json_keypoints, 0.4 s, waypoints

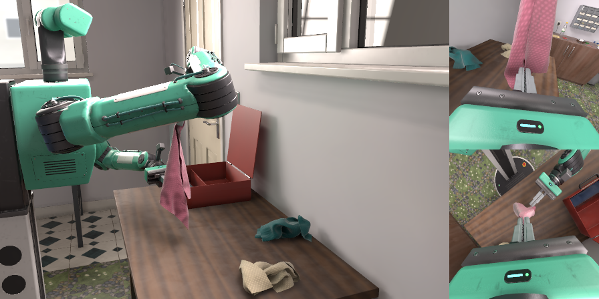R 420 -66 407, -31 14 -94, 42 91 -1, 2. L 391 -14 176, 21 -96 -18, -98 -21 0, 2. Base. Camera 130 -1332 618, 32 92 -23, 94 -33 -2
{"right": {"points": [457.5, -82.5, 519.5, 415.6, -75.9, 406.7, 424.8, -56.0, 406.6]}, "left": {"points": [366.1, 101.5, 198.0, 380.6, -16.2, 176.4, 401.8, -11.5, 176.3]}, "base": [0.0, 0.0, 0.000]}

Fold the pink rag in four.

{"right": {"points": [457.6, -82.4, 519.3, 416.0, -75.0, 406.5, 424.4, -56.8, 406.4]}, "left": {"points": [367.3, 102.0, 198.0, 382.2, -15.5, 176.1, 401.7, -11.3, 176.1]}, "base": [-0.2, 0.2, 0.001]}
